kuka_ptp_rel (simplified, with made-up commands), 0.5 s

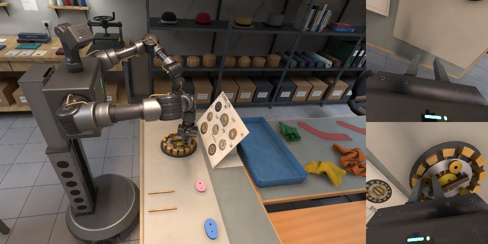R joints 100 10 -121 81 -63 14 92, 581 -126 73, 0 0 -100, -94 35 0, 25. L joints 109 18 -123 90 -62 17 -98, 570 180 126, 0 0 -100, -99 -17 0, 35. Torso joints 735. Base. Camera 328 -964 904, 20 77 -61, 98 -20 7

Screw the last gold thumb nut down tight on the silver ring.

R: PTP_REL {A1 -4.43, A2 1.69, A3 9.10, A4 -2.10, A5 -8.01, A6 -5.06, A7 46.23}
R: GRIP(16.6)
L: PTP_REL {A1 -0.08, A2 0.02, A3 -0.04, A4 -0.07, A5 0.06, A6 -0.03, A7 -0.07}
